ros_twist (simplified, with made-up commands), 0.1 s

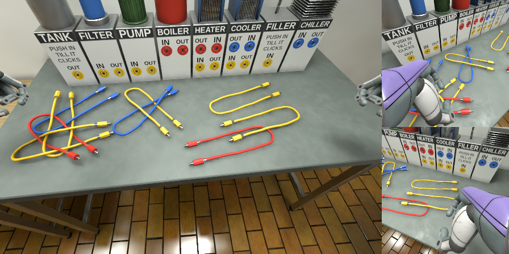R 423 -404 197, -26 42 -87, 96 17 -20, 15, tips 17 25 106, 17 68 108, 6 43 74, -10 40 66. L 426 398 197, -26 -42 -87, -96 18 20, 15, tips 17 -26 106, 17 -68 108, 6 -43 75, -10 -40 66. Base. Head 0 52. Camera 142 1 502, 61 0 -79, 0 -100 0

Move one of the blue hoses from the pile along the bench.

right_twist: {linear: {x: 0.000, y: 0.000, z: 0.000}, angular: {x: 0.00, y: 0.00, z: 0.00}}
right_gripper: {position: 0.015}
right_thumb: {thumb_x: 0.000, thumb_y: 0.000, thumb_z: 0.000}
right_index: {index_x: 0.000, index_y: 0.000, index_z: 0.000}
right_middle: {middle_x: 0.000, middle_y: 0.000, middle_z: 0.000}
right_ring: {ring_x: 0.000, ring_y: 0.000, ring_z: 0.000}
left_twist: {linear: {x: 0.000, y: 0.000, z: 0.000}, angular: {x: 0.00, y: 0.00, z: 0.00}}
left_gripper: {position: 0.015}
left_thumb: {thumb_x: 0.000, thumb_y: 0.000, thumb_z: 0.000}
left_index: {index_x: 0.000, index_y: 0.000, index_z: 0.000}
left_middle: {middle_x: 0.000, middle_y: 0.000, middle_z: 0.000}
left_ring: {ring_x: 0.000, ring_y: 0.000, ring_z: 0.000}
cmd_vel: {linear: {x: -0.023, y: 0.155}, angular: {z: 0.09}}
head: {pan: 0.00, tilt: 0.00}
